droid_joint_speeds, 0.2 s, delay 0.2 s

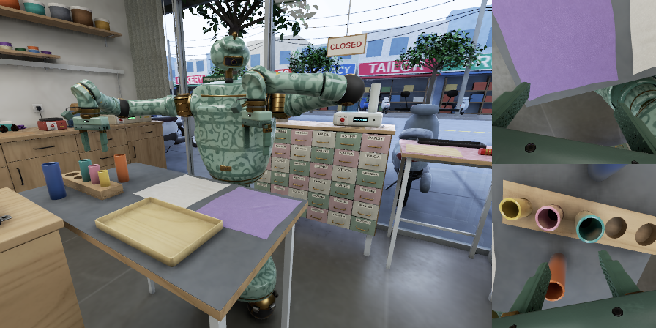R joints 88 72 -65 104 136 -132 65, 458 -415 158, 1 -2 -100, 24 -97 2, 63. L joints 116 57 -90 131 143 -114 72, 374 215 183, 0 -1 -100, -64 -77 1, 110. Torso joints 282. Base. Camera 1085 438 346, -90 -33 -28, -34 94 -1

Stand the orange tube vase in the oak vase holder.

[-0.07, 0.19, -0.01, 0.47, -0.04, 0.19, 0.18, 0.37, 0.00, 0.00, 0.00, 0.00, 0.00, 0.00, 0.00, 0.00, 0.000, 0.000, 0.000, 0.00]
